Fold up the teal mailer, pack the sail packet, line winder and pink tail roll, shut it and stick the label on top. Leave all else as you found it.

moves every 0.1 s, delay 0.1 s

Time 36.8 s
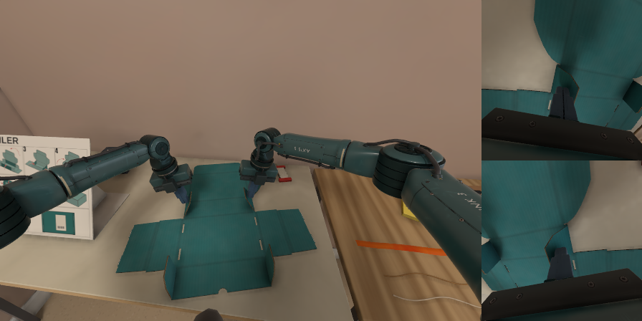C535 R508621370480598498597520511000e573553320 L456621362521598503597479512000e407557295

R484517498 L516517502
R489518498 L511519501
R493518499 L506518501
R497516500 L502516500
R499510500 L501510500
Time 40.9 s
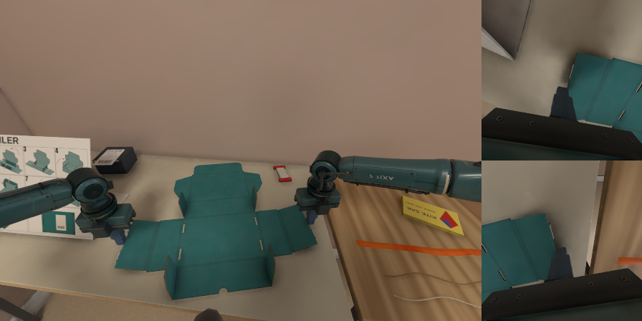C535 R554625347502600500599498511000e609548302 L417625329498600500599502512000e377552268

R479484497 L521484503
R478487497 L522487503
R477489497 L523489503
R477490497e488494510 L523490503
R476491497 L523491503
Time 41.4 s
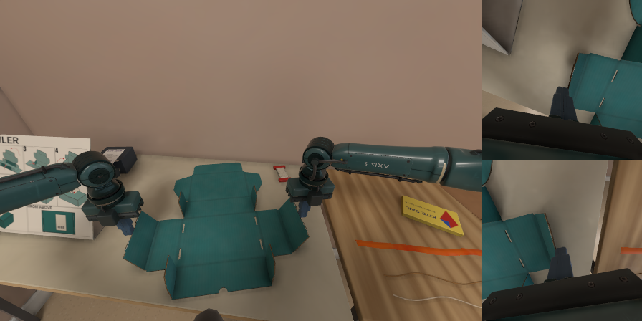C535 R547616346501600500599499511000e606545305 L425616330499600500599501512000e379549272

R476489497 L525488503500501499513
R482481495 L527476504500505499500
R489474491500500500500 L528467504500511500521
R493478483 L531476503500522500500
R494485476 L535491504500532500514
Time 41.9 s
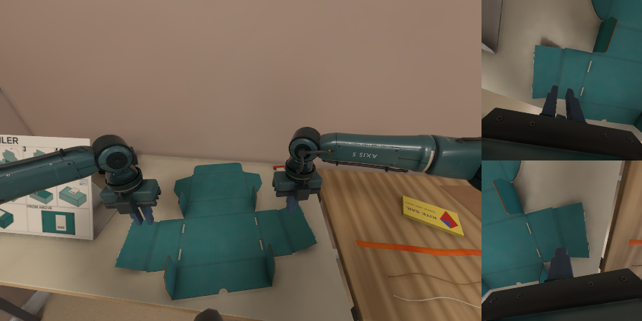C535 R535607343500600500599500511000e601542308 L439606332500600500600500504021e385546279

R495495471 L535501504500537500500e522498521
R496500468 L536502504500539500513e524498521
R496504467 L536502504500539500500e525499520
R496504468 L536502504500538500513
R496504468 L536503504500538499500
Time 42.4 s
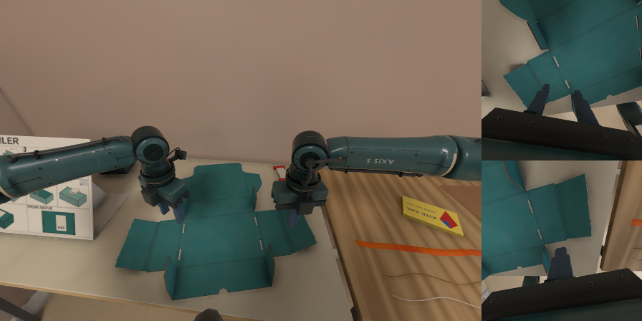C535 R533604328500600500599500511000e604541307 L458604334500600500582500442046e396545290

R496503468 L535503504500538499514
R496503468 L534505504501538500500
R496504467e498499501 L533509503501536500519
R496505467500500500500 L524521502500526500500e521509509
R494507469 L514534501500515500523e514513505
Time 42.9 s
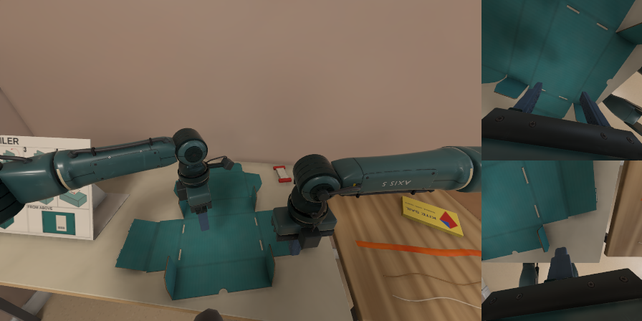C535 R530606311500600500599500511000e604542306 L477607336500600500526500403078e411547298

R492514476 L506542501500507500500
R490522484 L501545501500502500510
R488527492 L500539500
R487529498 L500532500
R487530501 L500525500
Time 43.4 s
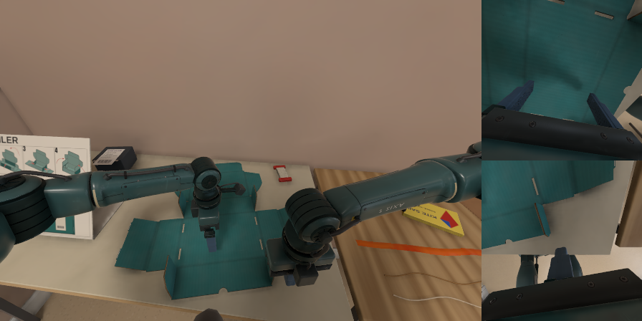C535 R526614300501600500599499511000e599546310 L480626336500600499512499401104e416557299

R489528501 L499521500
R493518500 L499515500
L499515499500500500500
R499501502
hold
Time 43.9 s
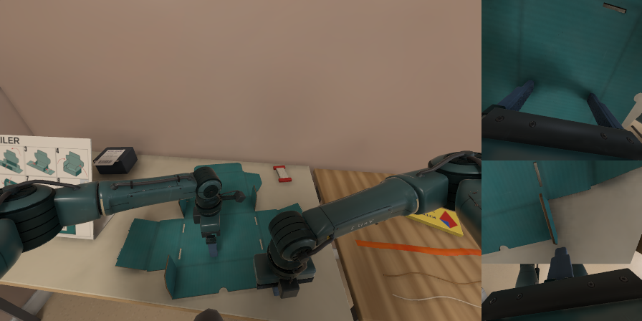C535 R521626300501600500599499511000e593553313 L481632337500600500512500401104e417560300

hold
R501498504
R501496508
R501493510
R500491511
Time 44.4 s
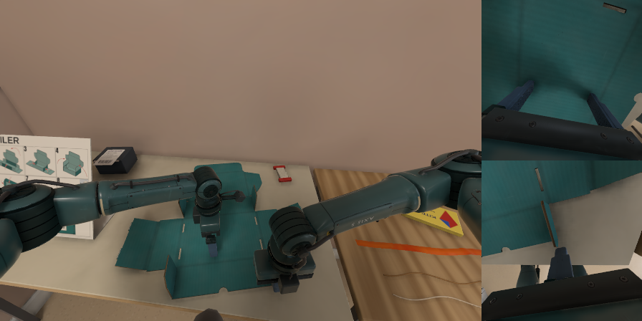C535 R521624302500600500599500512000e593553313 L480631337500600500512500401104e417560300

R499488512
R498487513
R498487516
R498487521
R498488525502500500500
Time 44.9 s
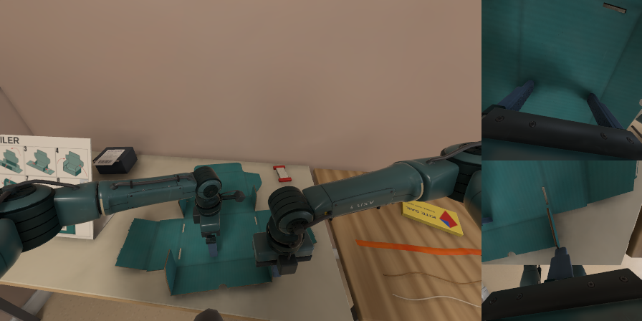C535 R521617308500600499599500512000e594549313 L480631337500600500512500401104e417560300

R498492526504500500500
R497495527505500501500e498493501
R497498528507501501500e499494501
R497502528507501501500e498498501
R497506527507500501500e496499502
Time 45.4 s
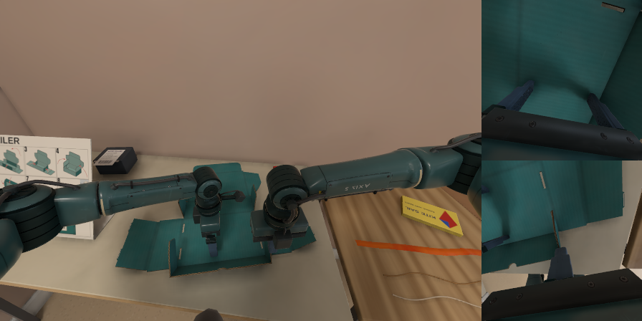C535 R520613319499600507599500511000e594545314 L481632337500600500512500401103e417560300

R498509525506500500500e497502502 Le500504499
R498509523504500500500
R498496527497500499500
R497481534490500498500
R495476543490500499500
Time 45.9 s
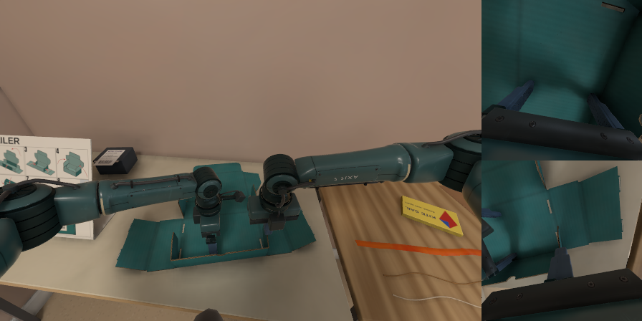C535 R518611333499599510599499511000e592544315 L480632337500600500512500401103e417559300

R494484547494500500500
R493492551
R493499553502500500500
R493502554504500500500
R493502554504500500500
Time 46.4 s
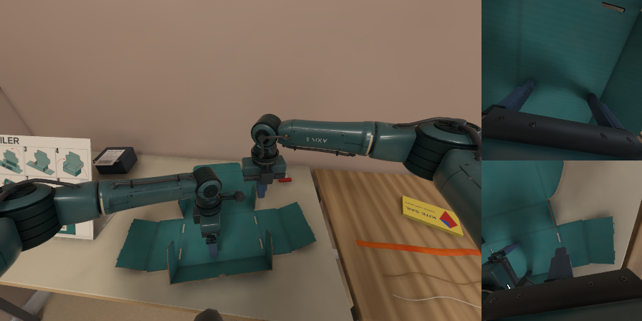C535 R516605355500600503599500511000e581542319 L481632337500600500512500401103e417559300

R493502554504500500500
R493505553504500500500
R494519542503500501500
R496535530503500501500
R498548516
